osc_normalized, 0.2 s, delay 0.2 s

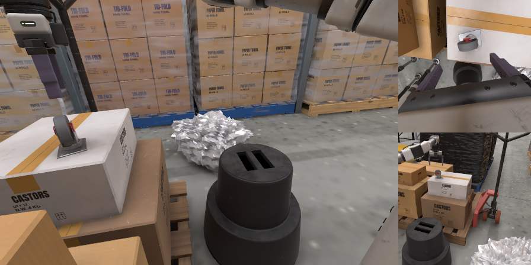R 448 604 740, -1 1 -100, 91 42 0, 110. Camera 35 356 798, 90 -9 -43, -12 -99 -6

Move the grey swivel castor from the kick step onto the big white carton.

[-0.001, -0.003, 0.001, 0.000, 0.000, 0.000, -0.99]
